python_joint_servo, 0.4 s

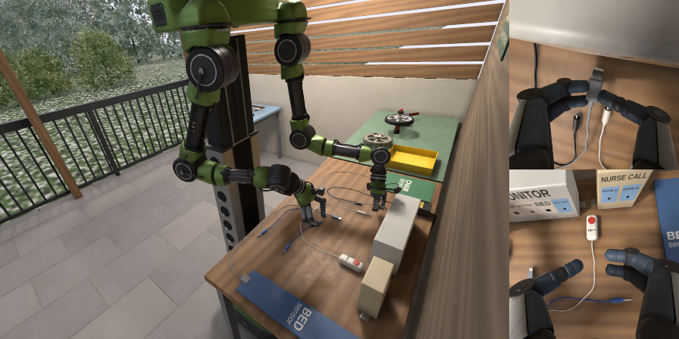R joints -18 -32 126 35 -55 85, 376 -96 962, 57 0 -82, 0 -100 0, 28, tips 0 -23 129, 12 22 131, -12 22 131. L joints 7 1 87 32 -84 79, 500 236 843, 16 16 -98, 4 -99 -15, 10, tips 0 12 127, 12 -14 130, -12 -15 130. Torso joints 755. Base. Camera 634 -726 1574, -57 65 -50, 78 61 -9
right.servo_j([-0.312, -0.562, 2.203, 0.618, -0.965, 1.476])
right.gripper.move(0.028)
right.move_thumb(0.000, -0.023, 0.129)
right.move_index(0.012, 0.022, 0.131)
right.move_middle(-0.012, 0.022, 0.131)
left.servo_j([0.131, 0.017, 1.517, 0.563, -1.462, 1.370])
left.gripper.move(0.010)
left.move_thumb(0.000, 0.012, 0.127)
left.move_index(0.012, -0.014, 0.130)
left.move_middle(-0.012, -0.015, 0.130)
torso.move(0.755)
base.move(0.000, 0.000, 0.000)

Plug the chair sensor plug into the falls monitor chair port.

right.servo_j([-0.311, -0.561, 2.203, 0.618, -0.966, 1.476])
right.move_index(0.012, 0.022, 0.130)
right.move_middle(-0.012, 0.022, 0.130)
left.servo_j([0.121, 0.046, 1.485, 0.560, -1.431, 1.414])
left.gripper.move(0.000)
left.move_thumb(0.000, -0.004, 0.117)
left.move_index(0.012, 0.003, 0.119)
left.move_middle(-0.012, 0.004, 0.118)
